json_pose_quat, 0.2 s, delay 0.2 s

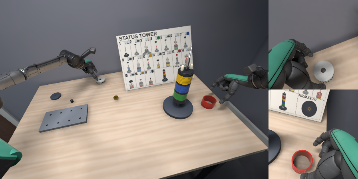R 675 -107 831, -18 36 -91, 90 43 0, 49, tips 15 3 125, 15 90 126, 6 43 74, -10 40 66, -22 39 59. L 627 540 825, 20 -23 -95, -77 -64 0, 48, tips 15 -3 124, 15 -90 126, 6 -44 74, -10 -40 66, -22 -39 59. Base. Head 25 33. Camera 159 38 1255, 66 35 -67, 41 -91 -7
{"right": {"position": [0.675, -0.107, 0.831], "rotation": [0.176, -0.521, -0.828, -0.110], "gripper": 0.049, "thumb": [0.015, 0.003, 0.125], "index": [0.015, 0.090, 0.126], "middle": [0.006, 0.043, 0.074], "ring": [-0.010, 0.040, 0.066], "little": [-0.022, 0.039, 0.059]}, "left": {"position": [0.627, 0.540, 0.825], "rotation": [0.063, 0.895, -0.419, 0.140], "gripper": 0.048, "thumb": [0.015, -0.003, 0.124], "index": [0.015, -0.090, 0.126], "middle": [0.006, -0.044, 0.074], "ring": [-0.010, -0.040, 0.066], "little": [-0.022, -0.039, 0.059]}, "base": [0.000, 0.000, 0.000], "head": [0.430, 0.572]}

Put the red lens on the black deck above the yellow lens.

{"right": {"position": [0.674, -0.107, 0.831], "rotation": [0.175, -0.522, -0.828, -0.110], "thumb": [0.015, 0.004, 0.125], "index": [0.015, 0.091, 0.126], "middle": [0.006, 0.044, 0.074], "little": [-0.021, 0.039, 0.059]}, "left": {"position": [0.629, 0.544, 0.824], "rotation": [0.061, 0.896, -0.418, 0.141], "middle": [0.006, -0.044, 0.073], "little": [-0.021, -0.039, 0.059]}}
